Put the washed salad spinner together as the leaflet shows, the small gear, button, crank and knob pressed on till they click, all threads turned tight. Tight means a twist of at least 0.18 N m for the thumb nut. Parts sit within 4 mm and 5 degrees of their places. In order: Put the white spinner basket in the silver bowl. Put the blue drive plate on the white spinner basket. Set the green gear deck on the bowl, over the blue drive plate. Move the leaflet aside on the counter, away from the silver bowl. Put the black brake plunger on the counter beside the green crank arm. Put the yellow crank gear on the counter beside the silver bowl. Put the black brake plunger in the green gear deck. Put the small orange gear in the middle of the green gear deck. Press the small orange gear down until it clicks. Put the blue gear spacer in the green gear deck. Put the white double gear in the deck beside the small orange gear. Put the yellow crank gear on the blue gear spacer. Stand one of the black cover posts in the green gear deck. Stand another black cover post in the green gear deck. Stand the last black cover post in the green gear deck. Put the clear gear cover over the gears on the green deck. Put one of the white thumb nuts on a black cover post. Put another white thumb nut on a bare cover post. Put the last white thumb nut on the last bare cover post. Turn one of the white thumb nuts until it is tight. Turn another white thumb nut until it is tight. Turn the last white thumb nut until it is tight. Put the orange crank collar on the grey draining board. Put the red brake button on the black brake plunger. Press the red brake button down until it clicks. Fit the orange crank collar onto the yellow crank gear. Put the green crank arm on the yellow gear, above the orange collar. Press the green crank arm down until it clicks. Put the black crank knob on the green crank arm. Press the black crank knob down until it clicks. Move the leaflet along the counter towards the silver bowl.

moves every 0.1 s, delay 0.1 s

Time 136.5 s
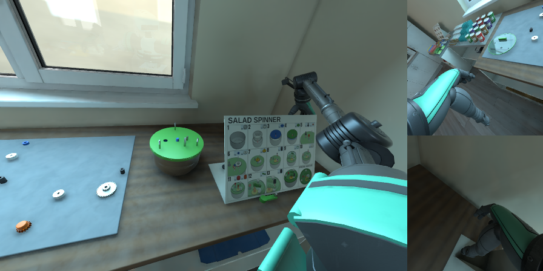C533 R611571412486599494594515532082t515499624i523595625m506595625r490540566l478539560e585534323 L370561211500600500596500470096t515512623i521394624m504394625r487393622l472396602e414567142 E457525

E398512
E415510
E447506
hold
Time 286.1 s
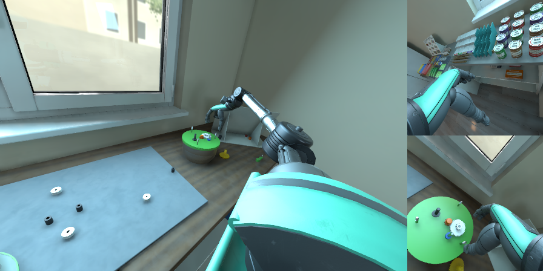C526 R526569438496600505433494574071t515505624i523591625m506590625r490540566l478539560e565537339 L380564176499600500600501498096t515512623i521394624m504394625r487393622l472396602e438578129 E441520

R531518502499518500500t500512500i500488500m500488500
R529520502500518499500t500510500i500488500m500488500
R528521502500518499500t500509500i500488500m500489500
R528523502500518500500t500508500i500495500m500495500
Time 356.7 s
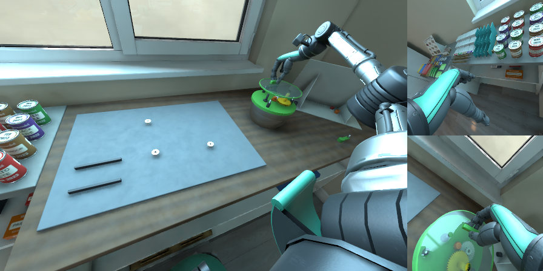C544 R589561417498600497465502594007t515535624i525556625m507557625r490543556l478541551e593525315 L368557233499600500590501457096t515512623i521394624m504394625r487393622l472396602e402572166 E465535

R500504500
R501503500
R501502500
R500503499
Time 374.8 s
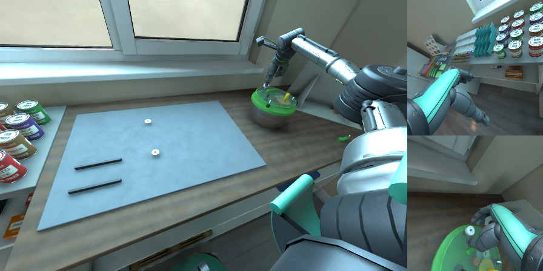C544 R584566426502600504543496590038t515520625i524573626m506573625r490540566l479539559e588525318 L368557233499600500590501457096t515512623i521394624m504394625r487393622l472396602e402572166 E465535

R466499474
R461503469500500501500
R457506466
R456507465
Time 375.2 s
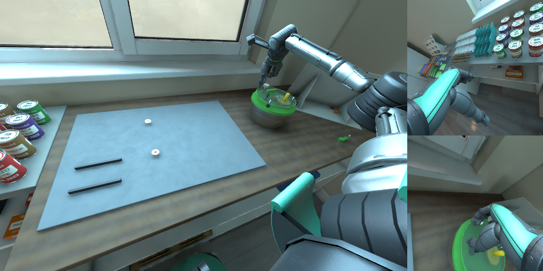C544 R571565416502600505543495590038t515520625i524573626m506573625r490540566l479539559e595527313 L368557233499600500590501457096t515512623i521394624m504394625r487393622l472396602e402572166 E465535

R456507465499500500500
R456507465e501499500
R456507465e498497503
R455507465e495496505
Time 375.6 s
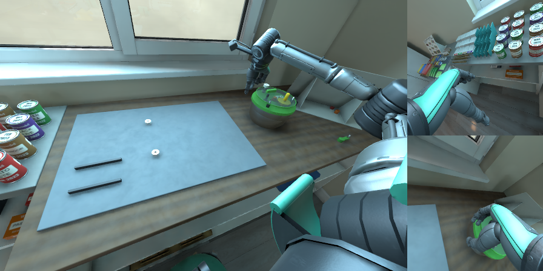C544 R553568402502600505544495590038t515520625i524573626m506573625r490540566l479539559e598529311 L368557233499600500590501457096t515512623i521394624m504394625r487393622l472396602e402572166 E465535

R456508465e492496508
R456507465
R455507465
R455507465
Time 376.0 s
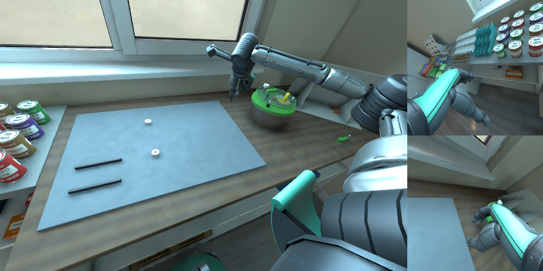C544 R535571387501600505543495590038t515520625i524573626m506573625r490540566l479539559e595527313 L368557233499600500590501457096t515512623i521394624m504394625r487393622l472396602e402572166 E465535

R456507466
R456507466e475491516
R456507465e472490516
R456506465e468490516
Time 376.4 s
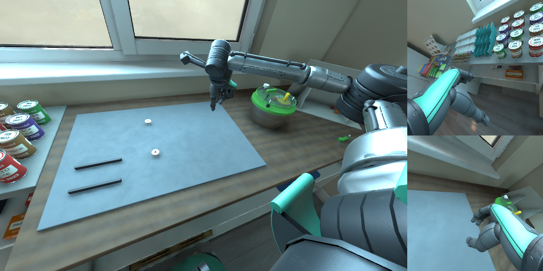C544 R517574373501600504544496590038t515520625i524573626m506573625r490540566l479539559e587524319 L368557233499600500590501457096t515512623i521394624m504394625r487393622l472396602e402572166 E465535

R456506465e464492516
R456506466500500500500e461492515
R457508466
R456508466
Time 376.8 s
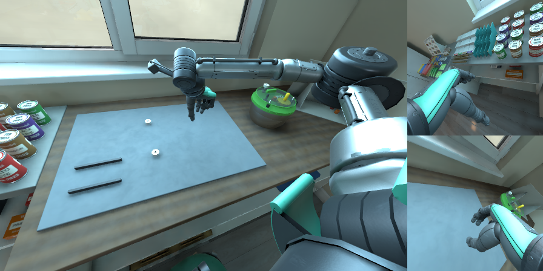C544 R499577358501600504544495590038t515520625i524573626m506573625r490540566l479539559e572521326 L368557233499600500590501457096t515512623i521394624m504394625r487393622l472396602e402572167 E465535

R457510466
R458512467e451493505
R461514470e451491501
R468517475e458497499
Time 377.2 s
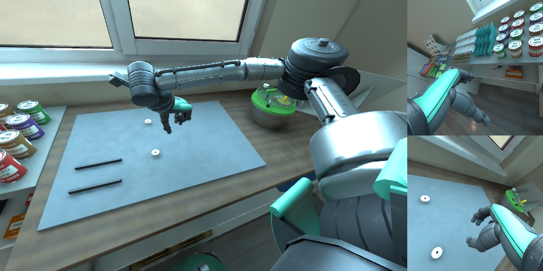C544 R481581344502600504544496590038t515520625i524573626m506573625r490540566l479539559e553520330 L368557233499600500590501457096t515512623i521394624m504394625r487393622l472396602e402572166 E465535

R476520481
R486519488
R493517494
R497510498500500500500
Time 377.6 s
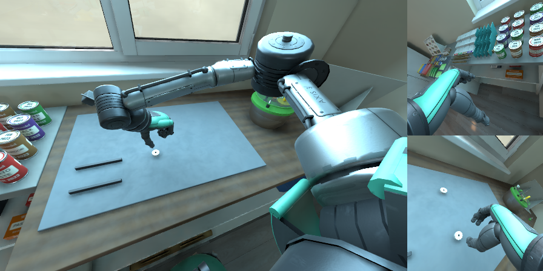C544 R470589336502600504544496590038t515520625i524573626m506573625r490540566l479539559e539521329 L368558233499600500590501457096t515512623i521394624m504394625r487393622l472396602e402572167 E465535

hold
hold
hold
R499506500
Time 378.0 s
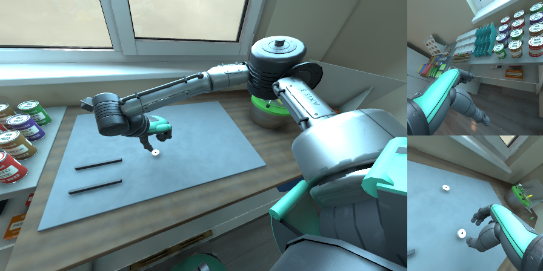C544 R469592335502600504544496590038t515520625i524573626m506573625r490540566l479539559e538522329 L368558233499600500590501457096t515512623i521394624m504394625r487393622l472396602e402572167 E465535

R497513500
R496521500
R496523500
R497522500
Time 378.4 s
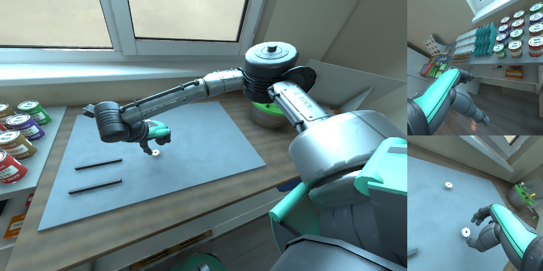C544 R468598335502600504544496590038t515520625i524573626m506573625r490540566l479539559e536525329 L368558233499600500590501457096t515512623i521394624m504394625r487393622l472396602e402572167 E465535

R499518500e495506500
R500513500
R500507500
hold
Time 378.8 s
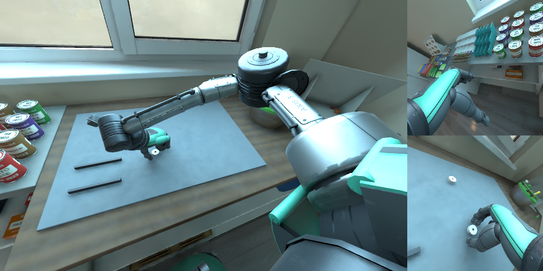C544 R468604335502600504544496590038t515520625i524573626m506573625r490540566l479539559e534528329 L368557233499600500590501457096t515512623i521394624m504394625r487393622l472396602e402572166 E465535

hold
hold
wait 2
R501500500t500503500i500495500m500497500
Rt500506500i500493499m500495500
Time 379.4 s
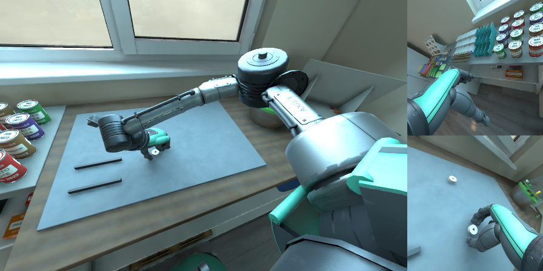C544 R468605335502600504544496590037t515521624i524573626m506573625r490540566l479539559e534528329 L368557233499600500590501457096t515512623i521394624m504394625r487393622l472396602e402572167 E465535

Ri500493499
Rt500506500i500493500m500495500
Rt500505500m500495500
Rt500505500i500496500m500495500
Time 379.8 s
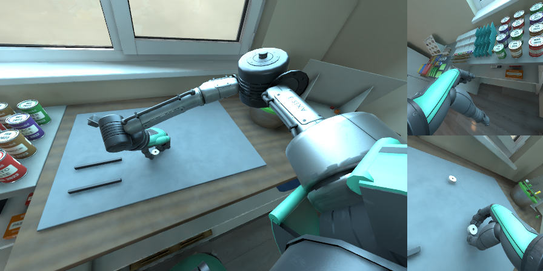C544 R468605335502600504544496590026t515525625i524565626m506567625r490540566l479539559e534528329 L368557233499600500590501457096t515512623i521394624m504394625r487393622l472396602e402572167 E465535

Rt500506500i500494500m500495500
Rt500504500i500494500m500495500
Rt500502499i500499500m500495500
Rt500505499i499496499m500499500
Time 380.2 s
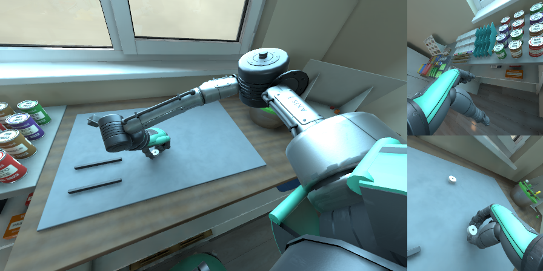C544 R468604335502600504544496590020t515526625i524561627m506562626r490540566l479539559e534528329 L368557233499600500590501457096t515512623i521394624m504394625r487393622l472396602e402572167 E465535

Rt501512497i499494498m500498498r500500499
R500500500t501519495i498491497m500495497r500500497l501500497
Rt502523493i498489496m500492496
R500497500t502521494r500500497
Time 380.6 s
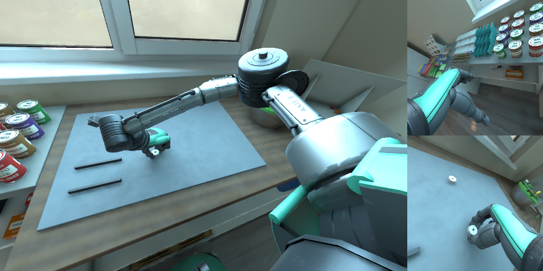C544 R468604335502600504544496590018t514528625i524561626m506561625r490540564l479539558e534528329 L368557233499600500590501457096t515512623i521394624m504394625r487393622l472396602e402572167 E465535

R500493500r500500497l501500497
R500488500i498488496
R500485500t503517495i498490496m499494497r500500497
R500483500t503515496i498491497m500495498r500500497l500500498
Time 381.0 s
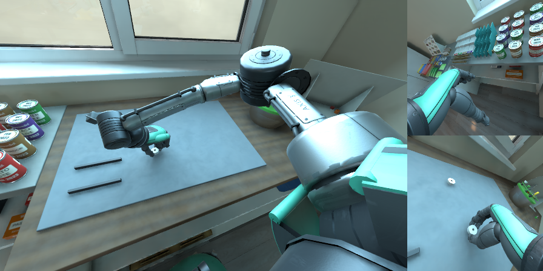C544 R468601335502600504544496590017t514529625i524561626m506561625r491540561l480539555e534527329 L368557233499600500590501457096t515512623i521394624m504394625r487393622l472396602e402572167 E465535

R500484500l500500498
R500489500t502515496r499501498l500501498
Rr499501498
hold
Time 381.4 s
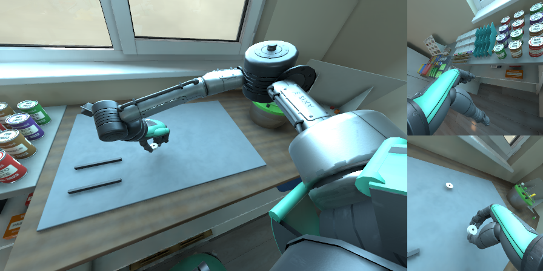C544 R468596335502600504544496590018t515528625i524561626m507561625r490540558l479540552e535525329 L368557233499600500590501457096t515512623i521394624m504394625r487393622l472396602e402572167 E465535

Rr500501499l500501499
R501499500
R506494502
R512488506r500501499l500501499e514491501
R522485511e524488501
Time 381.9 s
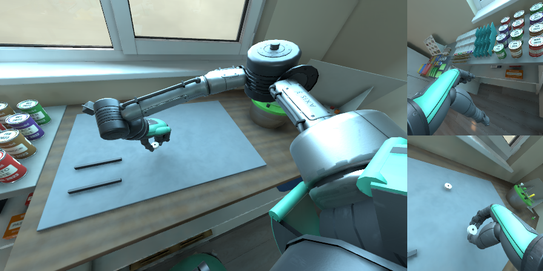C544 R469594336502600504544496590018t515528625i524561626m507561625r490541557l479541551e537524329 L368557233500600500590501457096t515512623i521394624m504394625r487393622l472396602e402572166 E465535

R531485515
R541485520r499502499
R547486523t501517495i499489497m499495498
R550487525t501518495m499494498e556497492
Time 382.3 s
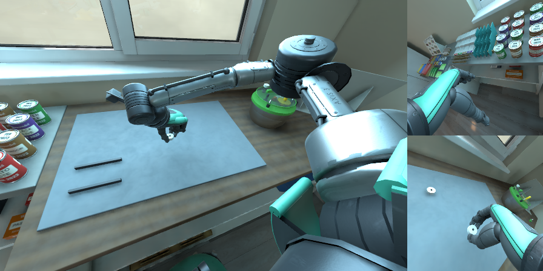C544 R483588343501600504543496590018t515528625i524561626m507561625r490543556l478542551e551520330 L368557233500600500590501457096t515512623i521394624m504394625r487393622l472396602e402572167 E465535

R551487525500501499500t502520494i498488496m499493497e554499488
R551486525500502500500e552503484
R551486525500502500500e550505481
R551486526500503500500
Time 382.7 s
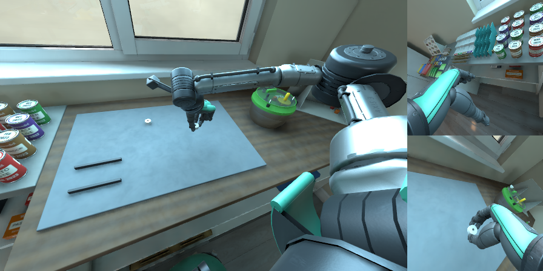C544 R504583354501600504545496589017t514529625i524561626m506560625r490543555l478542551e574520325 L368557233500600500590501457096t515512623i521394624m504394625r487393622l472396602e402572167 E465535

R551488526500503499500
R550487526500504499500
R550487525500504500500
R551487525500505500500
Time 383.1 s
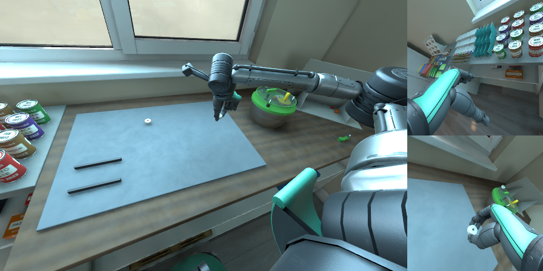C544 R525577364502600504549496587017t514529625i524561626m506560625r490543555l478542551e592525315 L368557233500600500590501457096t515512623i521394624m504394625r487393622l472396602e402572166 E465535

R551487525500505499500
R551487526500506499500
R551486526501507500500
R551487526501508500500
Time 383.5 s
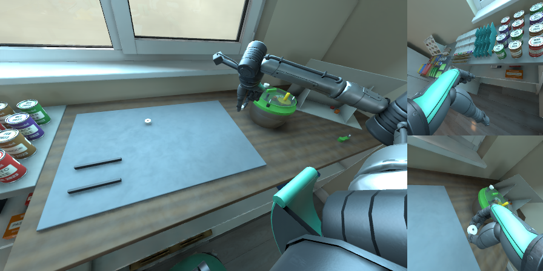C544 R546572375502600503556496583017t514529625i524561626m506560625r490543555l478542551e603530306 L368557233499600500590501457096t515512623i521394624m504394625r487393622l472396602e402572167 E465535

R550487525500508500500
R549488525500509499500
R547489524501509499500
R541491521501508500500
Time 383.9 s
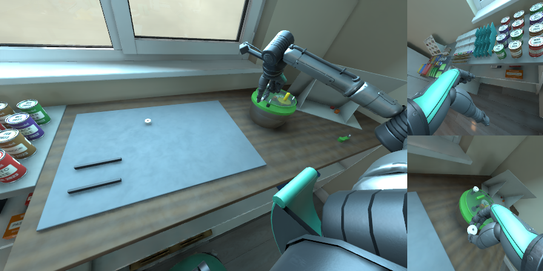C544 R567566386502600503565496576017t514529625i524561626m506560625r490543555l478542551e606533302 L368557233499600500590501457096t515512623i521394624m504394625r487393622l472396602e402572167 E465535

R533494517501507500500
R523499512
R515503508500502499500
R508503504t503515496i498490497m500496499
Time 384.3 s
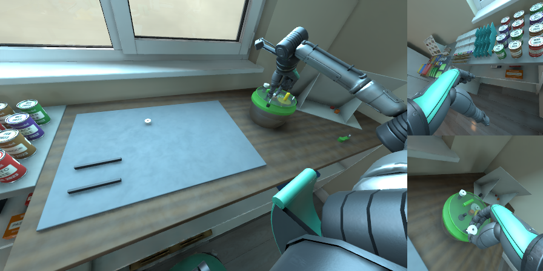C544 R580565392502600503571496571017t514529625i524561626m506560625r490543555l478542551e606533301 L368557233499600500590501457096t515512623i521394624m504394625r487393622l472396602e402572166 E465535

hold
R500500500501501500500
hold
hold
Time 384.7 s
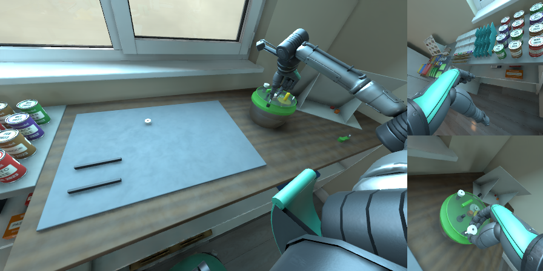C544 R581565393503600503572496570018t515528625i524561626m506561625r490543555l478542551e606533301 L368557233499600500590501457096t515512623i521394624m504394625r487393622l472396602e402572166 E465535

R499502499
R498503499
R498504499
R498503500
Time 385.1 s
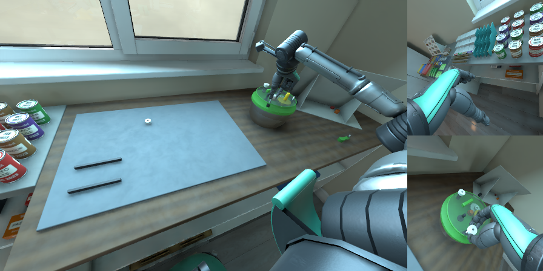C544 R580566393503600503572496570018t515528625i524561626m506561625r490543555l478542551e607533301 L368557233499600500590501457096t515512623i521394624m504394625r487393622l472396602e402572166 E465535

R500503500
R501503500
R501504500
R501503500
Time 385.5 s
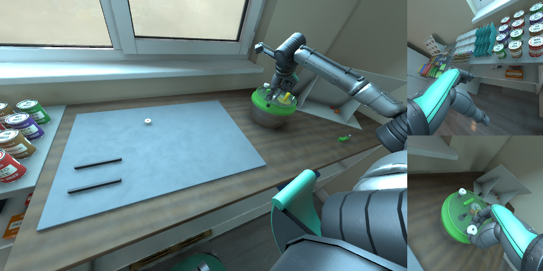C544 R580568393503600503572496569018t515528625i524561626m506561625r490543555l478542551e607533301 L368557233499600500590501457096t515512623i521394624m504394625r487393622l472396602e402572166 E465535

R500503500
R500504499
Rt502516496i498489496m500495498
Rt502518495i497488496m500494498
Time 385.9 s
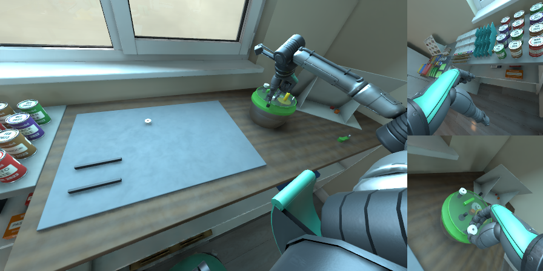C544 R580569393503600504572495569017t515529625i524561626m506561625r490543555l478542551e607533301 L368557233499600500590501457096t515512623i521394624m504394625r487393622l472396602e402572167 E465535

Rt503520494i497487495m500494497
hold
Rm500494498
R500499500t502520494
